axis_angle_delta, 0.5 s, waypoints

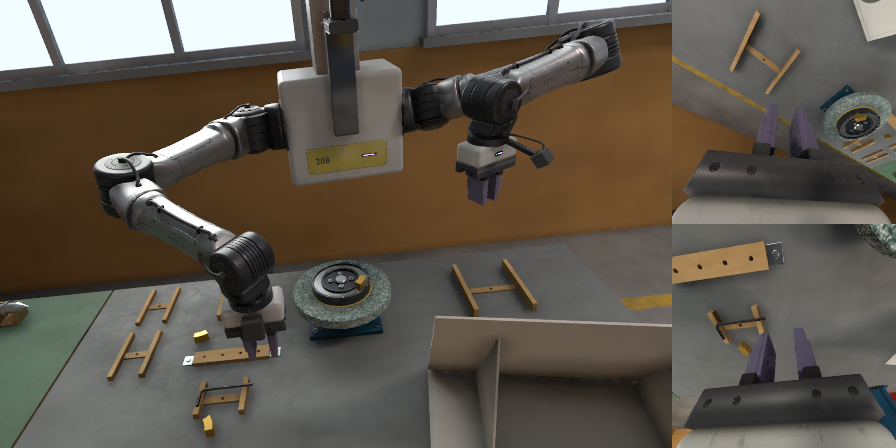R 582 -237 102, 0 0 -100, 3 100 0, 26. L 449 200 260, 0 0 -100, 37 -93 0, 19. Base. Camera 1127 -141 627, -87 8 -49, 14 99 -9

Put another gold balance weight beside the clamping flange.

right position: 6.6 -10.2 -4.3; rotation: -0.02 -0.01 1.00 16.9
left position: 0.0 0.0 0.0
base: 0.0 0.0 0.0
